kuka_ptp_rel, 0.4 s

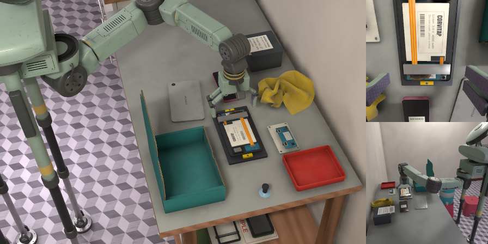R joints -30 103 85 96 77 94 25, 718 -172 57, 0 0 -100, -100 3 0, 120. Torso joints 618. Base. Camera 329 -1313 1303, 13 67 -73, 97 -24 -5

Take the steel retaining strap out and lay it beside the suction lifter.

PTP_REL {A1 -0.18, A2 -1.30, A3 1.45, A4 0.85, A5 1.41, A6 -1.36, A7 -0.29}
GRIP(105.0)
